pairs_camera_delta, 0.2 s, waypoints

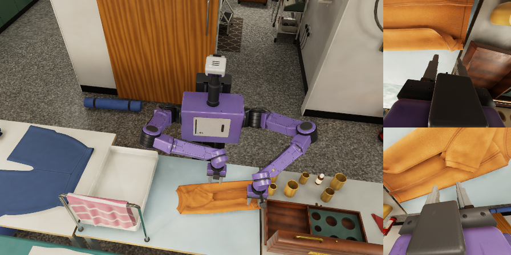R 124 279 1539, -2 68 74, -99 -9 6, 43. L 311 374 1467, -1 68 73, 99 8 -6, 42. Base. Camera 2215, 1 -68 -73

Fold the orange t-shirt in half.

R: position x=+44 y=-7 z=+8 rotation rx=-0.5 ry=+0.1 rz=+0.3 grip=+1 | L: position x=+5 y=-5 z=+6 rotation rx=+0.0 ry=-1.1 rz=-1.2 grip=+2 | base forward=+0 left=+0 turn_left=+0.1
